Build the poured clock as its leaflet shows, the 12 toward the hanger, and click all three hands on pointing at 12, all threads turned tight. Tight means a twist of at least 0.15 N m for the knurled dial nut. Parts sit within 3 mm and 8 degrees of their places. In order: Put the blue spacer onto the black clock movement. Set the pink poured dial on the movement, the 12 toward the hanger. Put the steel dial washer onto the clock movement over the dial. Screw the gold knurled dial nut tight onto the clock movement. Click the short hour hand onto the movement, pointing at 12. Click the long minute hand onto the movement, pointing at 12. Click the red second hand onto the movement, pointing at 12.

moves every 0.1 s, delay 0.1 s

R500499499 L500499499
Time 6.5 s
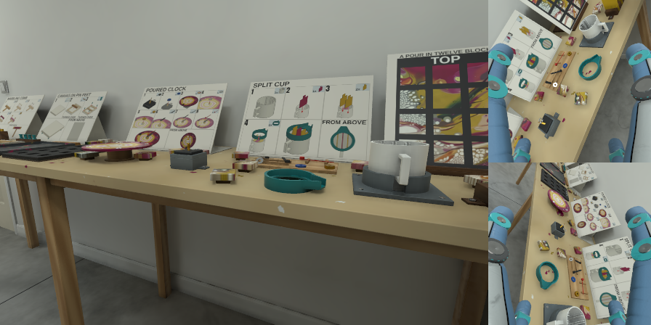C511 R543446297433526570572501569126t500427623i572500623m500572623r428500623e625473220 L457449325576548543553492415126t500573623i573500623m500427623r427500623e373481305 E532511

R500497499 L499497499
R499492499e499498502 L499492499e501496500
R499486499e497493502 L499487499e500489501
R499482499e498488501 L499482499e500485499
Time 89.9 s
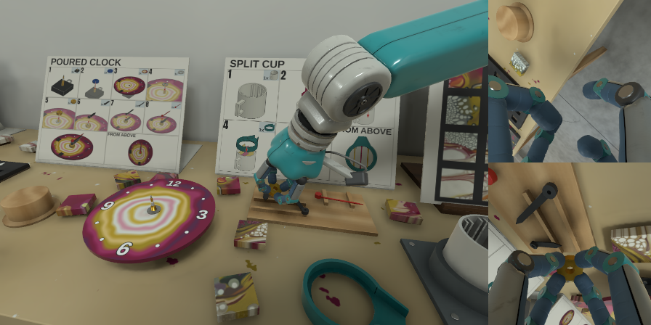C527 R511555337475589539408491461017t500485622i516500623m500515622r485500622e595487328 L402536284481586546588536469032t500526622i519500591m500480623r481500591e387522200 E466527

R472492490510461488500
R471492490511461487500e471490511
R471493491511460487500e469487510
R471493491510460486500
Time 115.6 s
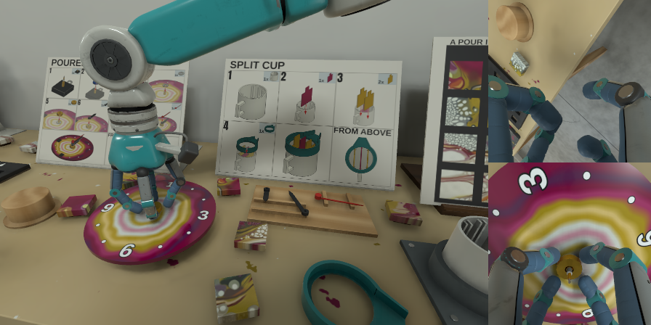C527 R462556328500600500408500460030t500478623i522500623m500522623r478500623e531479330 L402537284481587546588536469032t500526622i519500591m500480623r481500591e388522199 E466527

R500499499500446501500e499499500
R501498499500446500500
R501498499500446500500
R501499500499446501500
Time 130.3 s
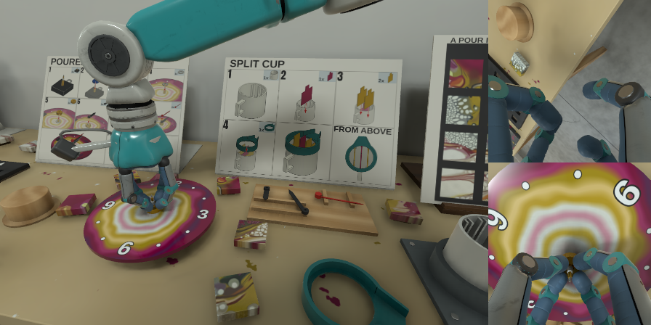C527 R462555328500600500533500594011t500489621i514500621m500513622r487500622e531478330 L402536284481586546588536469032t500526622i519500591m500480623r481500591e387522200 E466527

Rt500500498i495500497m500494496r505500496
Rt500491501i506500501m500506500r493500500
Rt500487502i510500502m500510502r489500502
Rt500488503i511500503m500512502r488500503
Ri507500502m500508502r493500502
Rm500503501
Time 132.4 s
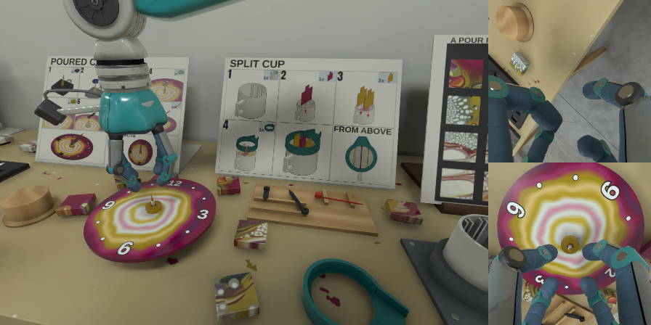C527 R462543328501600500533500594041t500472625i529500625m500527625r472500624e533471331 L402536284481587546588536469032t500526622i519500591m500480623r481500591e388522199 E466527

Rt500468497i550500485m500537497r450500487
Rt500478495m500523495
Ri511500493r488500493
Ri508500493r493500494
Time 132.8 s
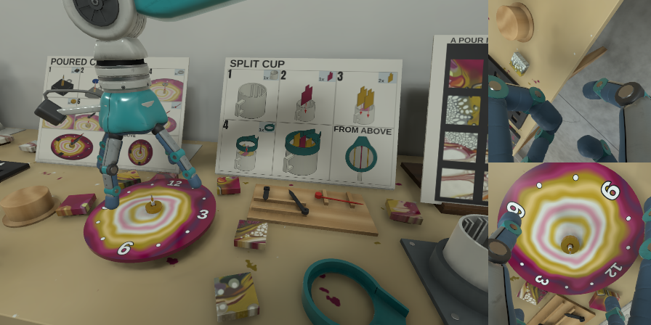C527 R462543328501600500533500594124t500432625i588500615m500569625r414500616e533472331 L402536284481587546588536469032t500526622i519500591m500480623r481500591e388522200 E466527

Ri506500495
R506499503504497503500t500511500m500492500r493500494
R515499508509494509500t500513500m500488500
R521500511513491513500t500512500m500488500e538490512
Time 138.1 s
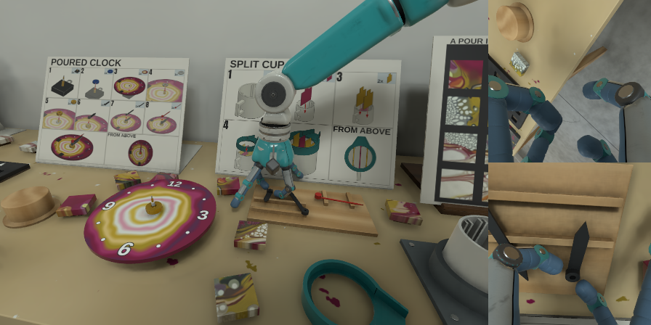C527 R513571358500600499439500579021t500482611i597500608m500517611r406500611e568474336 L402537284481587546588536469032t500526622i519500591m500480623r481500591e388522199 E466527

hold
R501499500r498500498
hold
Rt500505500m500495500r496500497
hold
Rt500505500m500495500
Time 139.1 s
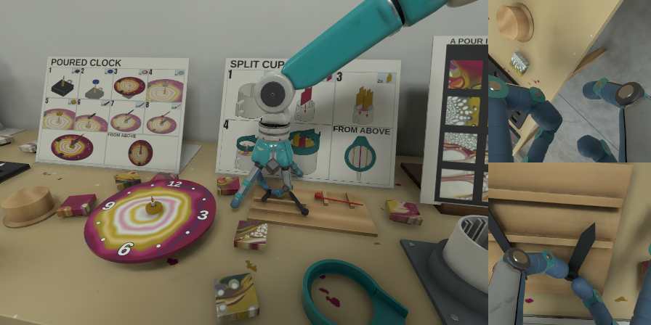C527 R513571358500600499438501578009t500489612i597500608m500512612r404500609e567474337 L402537284481586546588536469032t500526622i519500591m500480623r481500591e388522199 E466527

Rt500504496i495500504m500493495r505500504
R500497499i495500504m500494496
R500493499i495500504m500494496r505500504
R499486498502497501500i495500504r505500504
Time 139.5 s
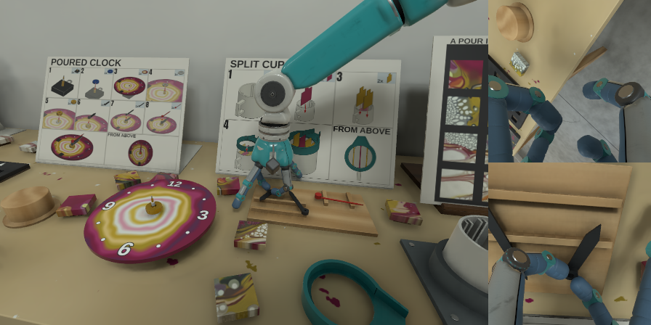C527 R513571358500600499438501578007t500490611i592500612m500511611r408500612e567474337 L402537284481587546588536469032t500526622i519500591m500480623r481500591e388522199 E466527

R496480497504492502500t500503498i495500504m500495497r505500504
R491476493509482504500t500502499i494500504m500497499r506500504
R484477489515468507500i496500502r503500502e508478498
R480479486520459506500i498500501
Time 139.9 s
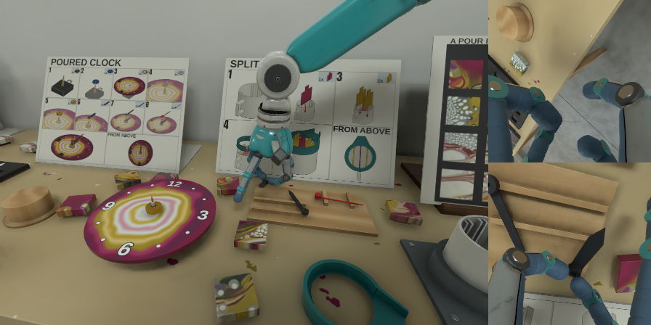C527 R510562356494599509423490563007t500490611i586500616m500511611r414500616e570468336 L402537284481587546588536469032t500526622i519500591m500480623r481500591e388522199 E466527

R478480484522457504500m500496498r501500500
R478481485522458501500t500502499m500497498
R478484485521458497500t500502501i511500492m500498501r489500492
R481488488517466495500t500503501m500497501e486492500
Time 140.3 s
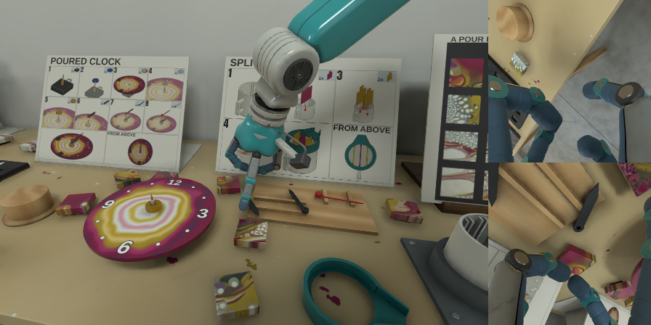C527 R500553350477592532403476498001t500492610i586500616m500507609r415500617e571461336 L402536284481586546588536469032t500526622i519500591m500480623r481500591e387521200 E466527

R491494495508484497500t500503501
R498497499
Rt500502499i500500499m500496498r500500499
R501499499500500500500t500504497i497500503m500493496r503500502
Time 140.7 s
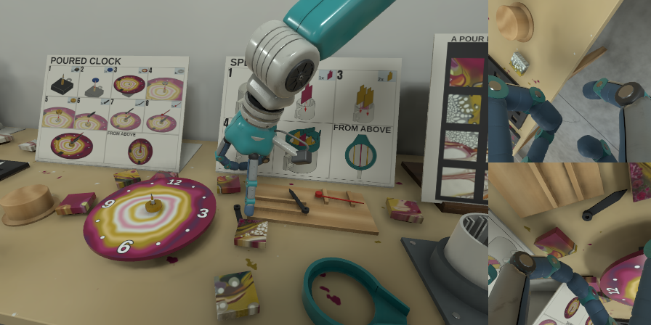C527 R496551348473589536405482474000t500494611i596500609m500506611r405500610e567458336 L402536284481587546588536469032t500526622i519500591m500480623r481500591e387521200 E466527

R500499499499503501500t500503497i496500503m500495496
R500497500496514503500t500494502i499500501m500506502r500500499
R501494501494524504500t500478508i502500499m500524508r498500498
R501495500493528505500t500470508i504500497m500533508
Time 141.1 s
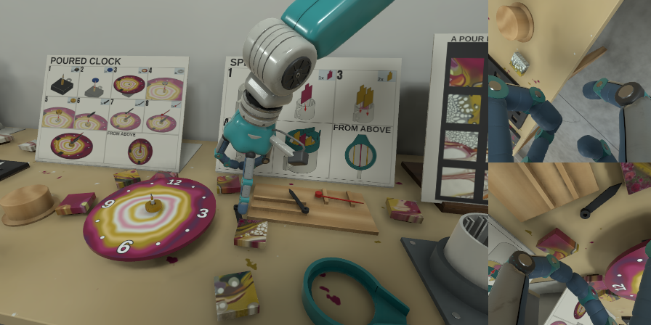C527 R496551348475590536403478488001t500492612i593500611m500507611r411500614e567459336 L402536284481586546588536469032t500526622i519500591m500480623r481500591e387521200 E466527

R501495500494529505500t500475505m500528506
R501496500495528505500t500486501m500517502r496500497e496504501
R500497500495528505500e495503501
R500497501495528505500
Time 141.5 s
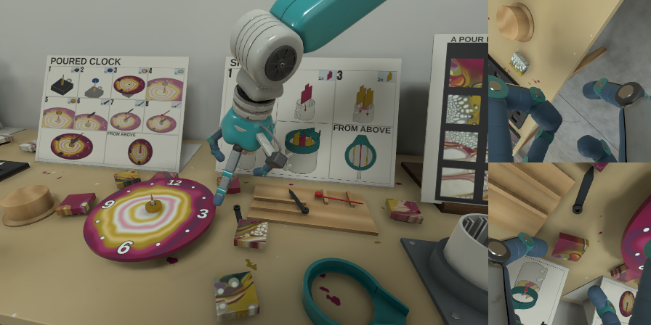C527 R496550348484592536410471532059t500464619i596500609m500537619r410500614e566461336 L402536284480586546588536469032t500526622i519500591m500480623r481500591e387522200 E466527

R500498501496529505500r497500497
R500499500497529506500r497500497
R501500500498528506500t500498500r497500497e492504500
R501501500499528505500
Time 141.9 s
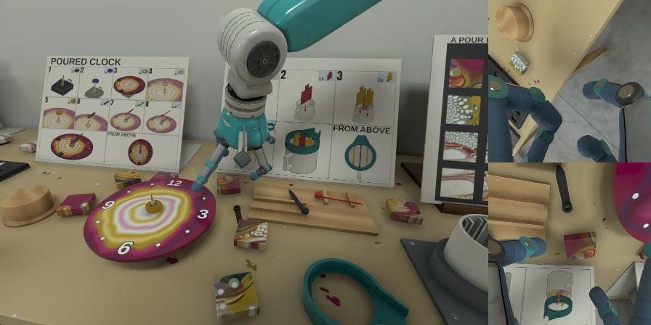C527 R496549349492593536435467569062t500463619i596500609m500538619r409500613e564464336 L402536284481587546588536469032t500526622i519500591m500480623r481500591e387521200 E466527

R500501500499529505500r497500497
R500502501499529505500
R501503501500529505500
R501505500501529505500
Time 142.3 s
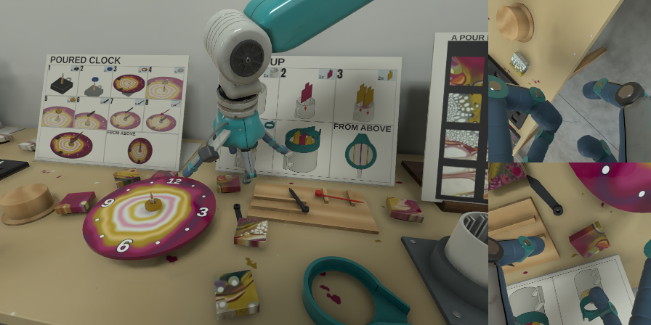C527 R497550350500593536473465590064t500461619i596500609m500538619r409500613e561466337 L402535284481586546588536469032t500526622i519500591m500480623r481500591e387521200 E466527

R500507499502529505500
R500510500502528505500
R500513501502524505500e490513499
R501516500502515503500e492512499
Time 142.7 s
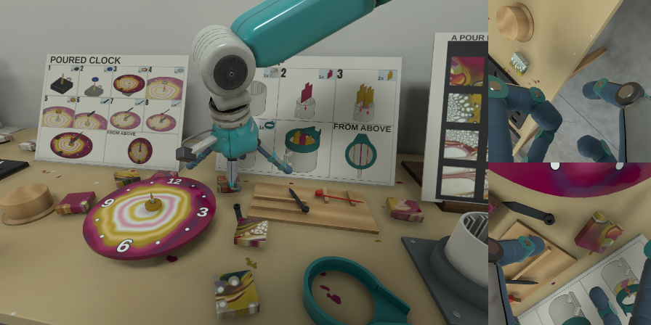C527 R497555350509593536516463592064t500461619i596500609m500538619r409500613e558472337 L402535284481587546588536469032t500526622i519500591m500480623r481500591e387521200 E466527

R501516499501506501500e495512499
R501510499e499506500
hold
hold
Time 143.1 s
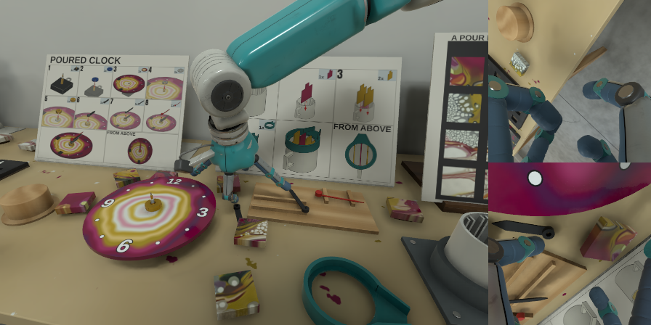C527 R497560350510593536526463589064t500461619i596500609m500538619r409500613e555475336 L403535284481587546588536469032t500526622i519500591m500480623r481500591e387521200 E466527

hold
R501504499 Le502495496
R502510498
R501511498
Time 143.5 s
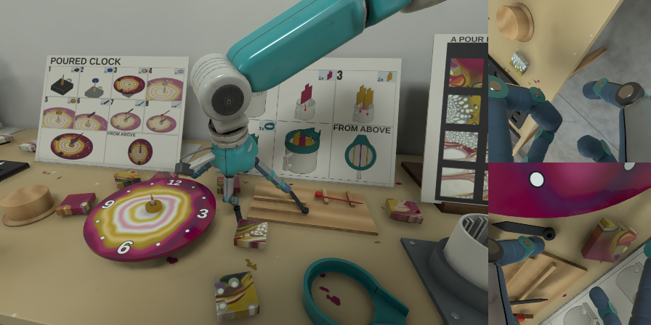C527 R497563350511593536525463589064t500461619i596500609m500538619r409500613e555477336 L402536284480586546588536469032t500526622i519500591m500480623r481500591e387522200 E466527

R501510498
R501505499
R501503500
R500501502500498501500
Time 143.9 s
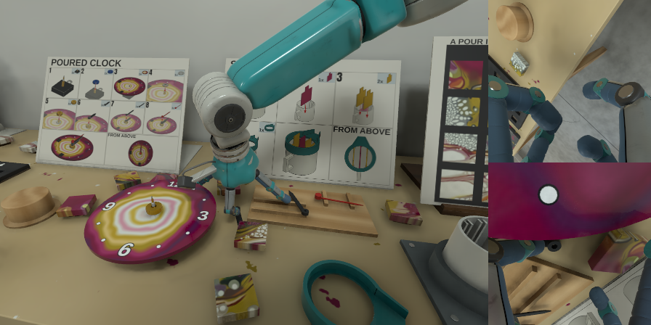C527 R497567350511593536525463589064t500461619i596500609m500538619r409500613e554480336 L402537284481587546588536469032t500526622i519500591m500480623r481500591e388522199 E466527

R500499504500497500500
R500498505500496500500
R499499504500496500500
R500499504500496500500
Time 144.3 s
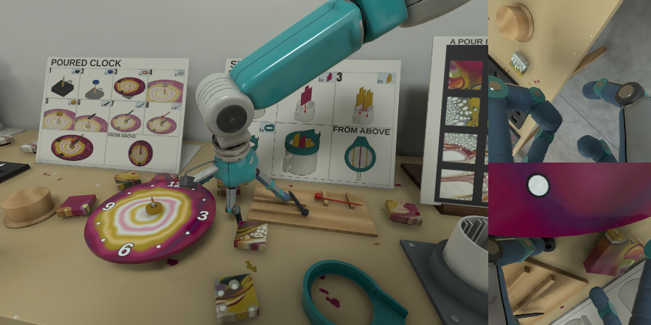C527 R497568352509593536521463590064t500461619i596500609m500538619r409500613e554480336 L402537284481587546588536469032t500526622i519500591m500480623r481500591e388522199 E466527

R500499504500495500500
R499498505500495500500
R499498505500495501500
R499498505500495501500
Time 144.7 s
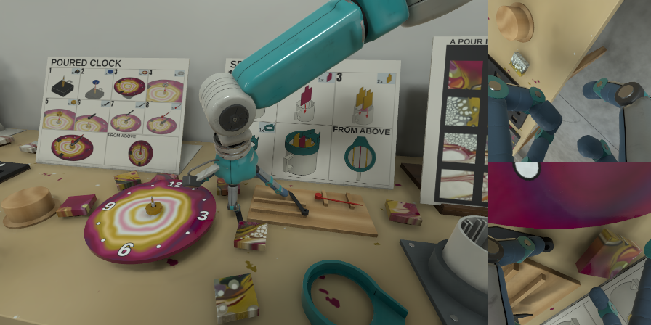C527 R496568354506593537514463592064t500461619i596500609m500538619r409500613e555480336 L402537284481586546588536469032t500526622i519500591m500480623r481500591e388522199 E466527

R500499504500495500500
hold
hold
hold
R500496500t500505497m500492492r495500495
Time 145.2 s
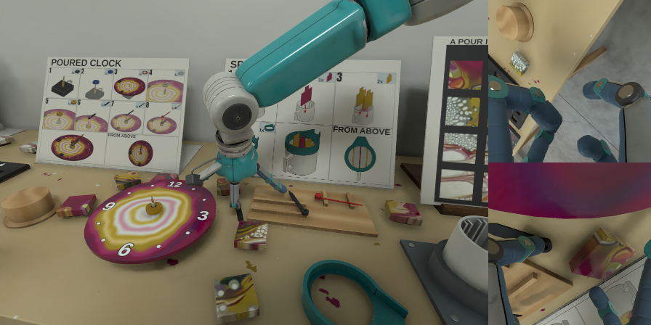C527 R496568355504593537510463592064t500461619i596500609m500538619r409500613e556479336 L402537284481587546588536469032t500526622i519500591m500480623r481500591e388522199 E466527

R501492501t500513492m500488492
R502486503498500500500t500512493m500489493
R504481504495499500500m500490498
R504479501492492499500m500489499
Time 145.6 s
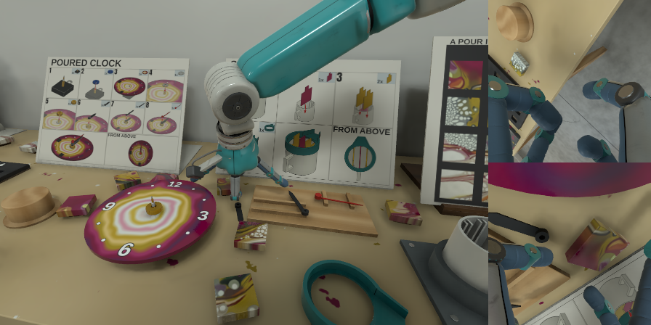C527 R497564356504594535509465593041t500473612i596500609m500527611r408500612e557478336 L402537284481587546588536469032t500526622i519500591m500480623r481500591e388522199 E466527

R502480497489484497500t500502500m500495500e507483501
R499482493488476495500t500504500m500495500
R497487490489470494500t500506500m500497500
R498493492490467494500t500506500
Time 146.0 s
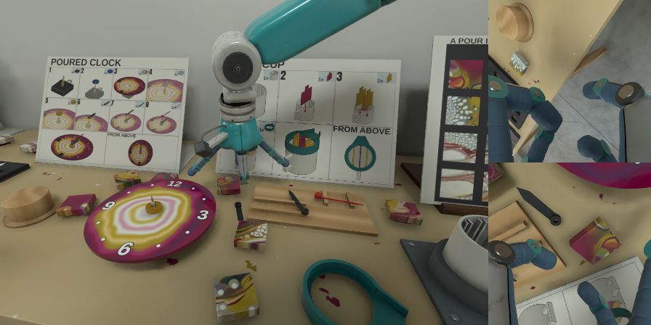C527 R497556354502598520480480596030t500476611i596500609m500520611r408500612e560471337 L402537284481587546588536469032t500526622i519500591m500480623r481500591e388522199 E466527

R499498494491467494500
R499501495492466494500t500500499m500499499
R499501496493466494500t500501498i499500501m500495497r497500497e492501500
R500501496493466495500t500502500i500500499m500499500r496500496e493501499
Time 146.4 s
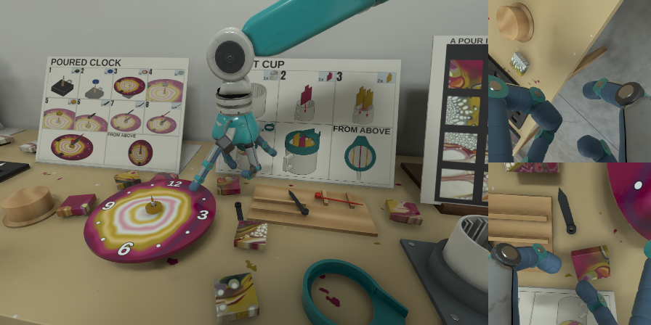C527 R496555352504600509435496576023t500480611i596500609m500517611r408500612e559471337 L402536284481586546588536469032t500526622i519500591m500480623r481500591e388522199 E466527

R500501495492466496500t500502499i499500500m500498499r496500497e495504500
R499501496491466498500t500503499i497500502m500496498r499500499e495505499
R500502496491468498500t500501501i502500498m500502501r497500497
R499498498495480499500i502500498r497500497
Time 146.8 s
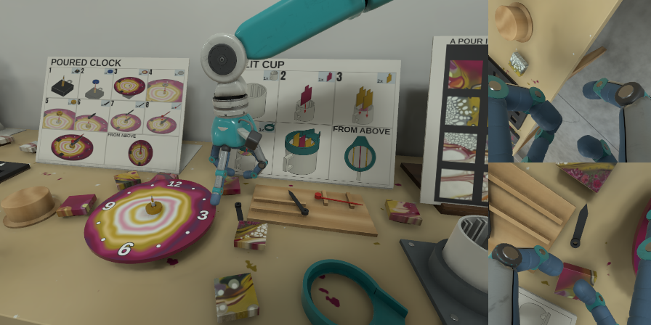C527 R496558350507600500406507533017t500483610i592500613m500514609r407500611e557474336 L402537284481586546588536469032t500526622i519500591m500480623r481500591e388523199 E466527

Ri505500496
hold
hold
hold
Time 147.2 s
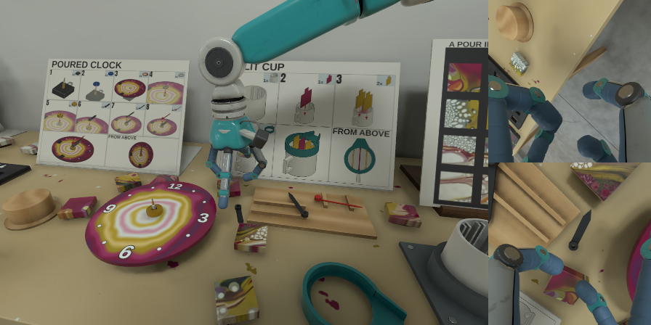C527 R496558349509600498403509522020t500483611i595500610m500517611r404500608e556475336 L402538284481587546588536469032t500526622i519500591m500480623r481500591e388522199 E466527

R500507499500499499500
R500515498
R500519498500499499500
R500519499
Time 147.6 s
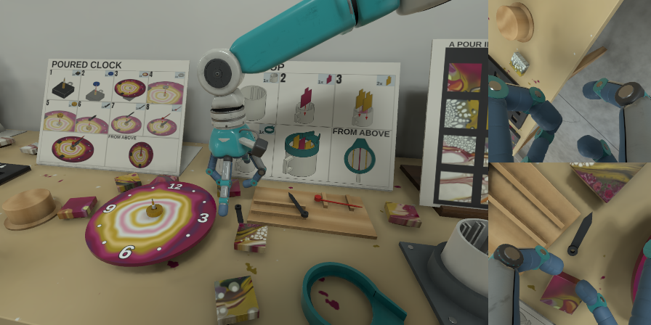C527 R496563349510599498403510521021t500483611i596500609m500517611r404500608e555477336 L402538284481587546588536469032t500526622i519500591m500480623r481500591e388522199 E466527

R500519499
R500517500
R500514499
R500510499
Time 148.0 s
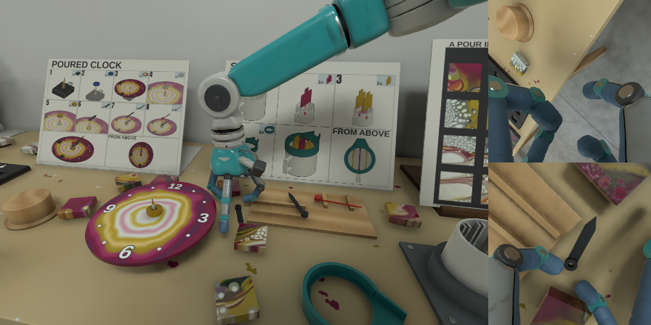C527 R495572349510599498403511521021t500483611i596500609m500517611r404500608e552483335 L402538284481587546588536469032t500526622i519500591m500480623r481500591e388522199 E466527

R500507499
R500504500
hold
hold
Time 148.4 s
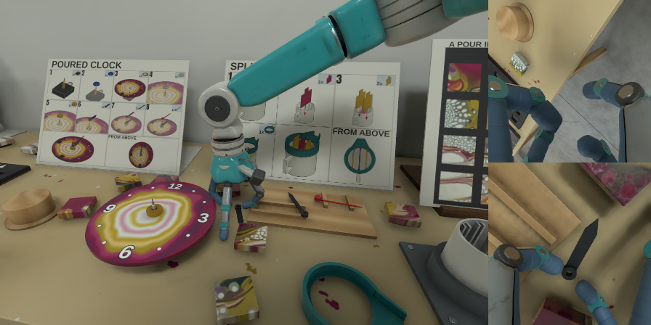C527 R495575349510599498403510521021t500483611i596500609m500517611r404500608e551485335 L402538284481587546588536469032t500526622i519500591m500480623r481500591e388522199 E466527

hold
R501497498500500502500t500506500m500495500
R501497498501500503500
Rm500495500
R500498499500500501500t500505500m500495500
